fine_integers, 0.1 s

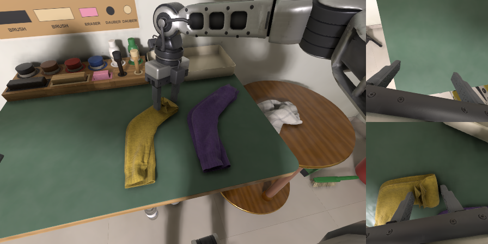R 502 -72 809, -9 15 -98, 52 -83 -18, 57. L 369 304 889, 23 -10 -97, -40 -91 0, 110. Base. Head -15 48. Camera 116 -20 1149, 65 -17 -74, -26 -97 0
50217,-7174,80900,-28549,-8235,744,5687,36903,30394,88852,30000,-6336,3892,10992,0,0,0,-2605,8395

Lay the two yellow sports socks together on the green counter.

50213,-7172,80101,-28578,-8252,706,5687,36894,30395,88858,30000,-6335,3895,10992,-2,1,-3,-2615,8391
